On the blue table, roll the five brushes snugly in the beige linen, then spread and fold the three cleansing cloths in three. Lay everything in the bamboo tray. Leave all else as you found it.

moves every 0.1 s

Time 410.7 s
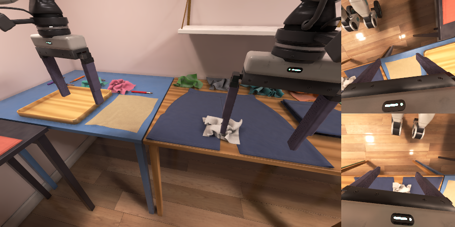C535 R549559307500600500406500535128e600504253 L431556346500600500406500535128e391501284 E521535

hold
E510501
E534504
E567508
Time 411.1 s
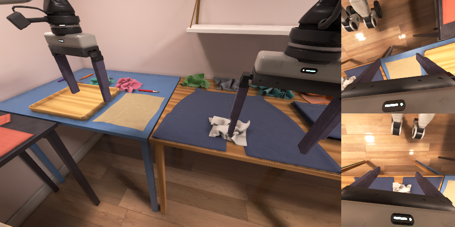C536 R555559303500600500409500542128e602504245 L441556352500600500409500542128e396500293 E525536

E598511
E617513
E620513
E606512
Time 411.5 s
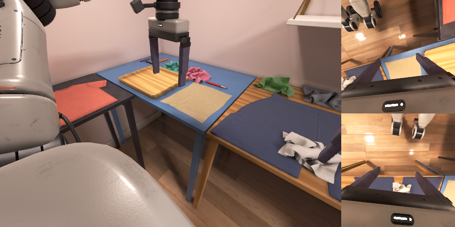C539 R584558269500600500440500580128e598503196 L507555366500600500440500580128e440499335 E553539

E576508
hold
hold
hold
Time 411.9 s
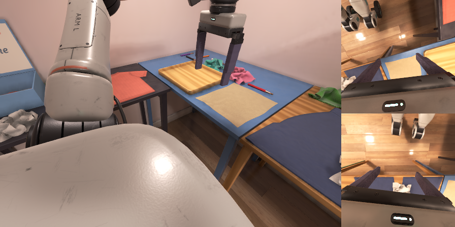C540 R591557252500600500457500590128e590502178 L534554362500600500457500590128e462499345 E565540

hold
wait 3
B500500501
B500500507
B500500515
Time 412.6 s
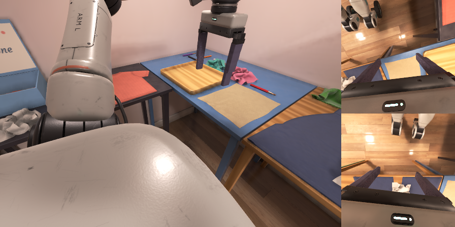C540 R591557251500600500457500590128e590502177 L535554362500600500457500590128e463499345 E565540

B500500523
L499500500 B500500531
R500500501 B500500538
L499500501 B500500545
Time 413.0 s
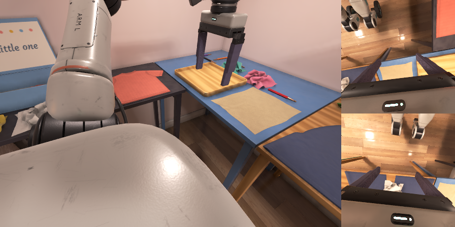C540 R591557252500600500457500590128e589502176 L534554362500600500457500590128e464499345 E565540

B500500552
B500500558
B500500563
L499500500 B500500568
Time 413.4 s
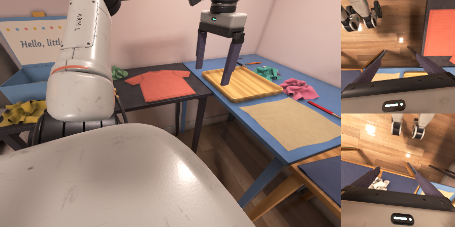C540 R591557252500600500457500590128e589502175 L534554362500600500457500590128e465499346 E565540

B500500572
R499500501 B500500575
B500500578
B500500580
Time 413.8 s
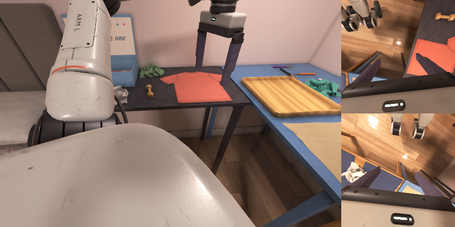C540 R591557252500600500457500590128e588502175 L534554362500600500457500590128e466499346 E565540

B500500581
B500500581
B500500580
B500500578
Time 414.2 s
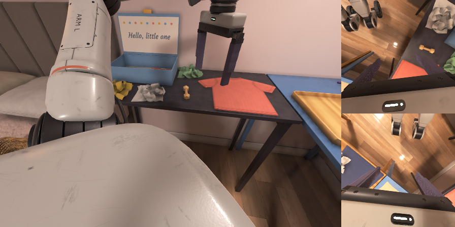C540 R591557252500600500457500590128e588502175 L534554362500600500457500590128e466499346 E565540

B500500576
B500500573
B500500569
B500500565
